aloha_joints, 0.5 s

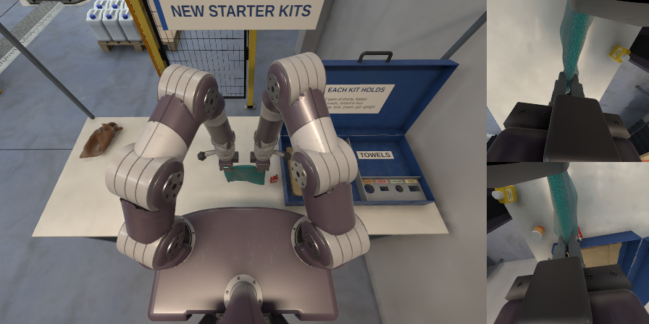R joints -21 47 3 123 1 7 -70, 367 -72 1025, 0 0 -100, 100 0 0, 9. L joints -22 31 33 104 0 11 -68, 369 63 1025, 1 0 -100, -100 1 -1, 12. Torso joints 908. Base. Head 0 62. Camera 8 0 1764, 47 0 -88, 0 -100 0
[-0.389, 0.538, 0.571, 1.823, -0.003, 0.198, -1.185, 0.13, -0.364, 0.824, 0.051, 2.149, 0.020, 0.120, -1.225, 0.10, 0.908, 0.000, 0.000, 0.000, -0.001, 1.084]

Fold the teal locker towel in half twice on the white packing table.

[-0.389, 0.539, 0.571, 1.822, -0.009, 0.198, -1.179, 0.07, -0.362, 0.826, 0.050, 2.147, 0.020, 0.125, -1.228, 0.05, 0.908, 0.019, -0.163, -0.001, -0.002, 1.084]
